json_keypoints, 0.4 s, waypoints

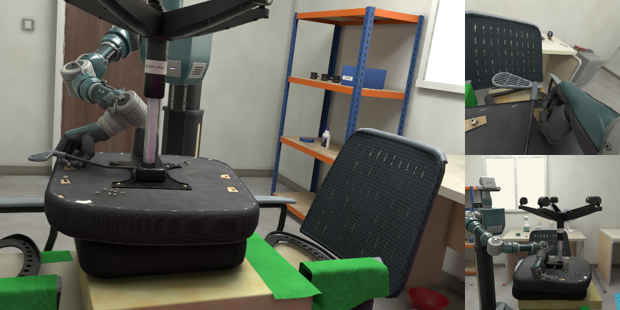R 606 66 817, 42 -2 -91, 13 -99 8, 0, tips 15 37 105, 19 55 108, 6 45 74, -9 41 65, -21 40 59. Camera 1526 889 1144, -91 -37 -21, -40 91 11
{"arm": {"points": [555.3, 68.7, 925.5, 604.4, 75.9, 815.8, 606.9, 56.2, 817.5], "thumb": [15.2, 36.7, 105.1], "index": [18.8, 55.5, 107.7], "middle": [6.3, 44.6, 74.0], "ring": [-9.5, 40.6, 65.2], "little": [-21.0, 40.0, 59.1]}}

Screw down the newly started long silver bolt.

{"arm": {"points": [556.8, 69.6, 925.5, 605.8, 79.2, 815.7, 608.9, 54.7, 817.7], "thumb": [19.4, 33.3, 105.3], "index": [17.6, 60.8, 107.8], "ring": [-9.5, 40.7, 64.6], "little": [-20.8, 40.0, 59.2]}}
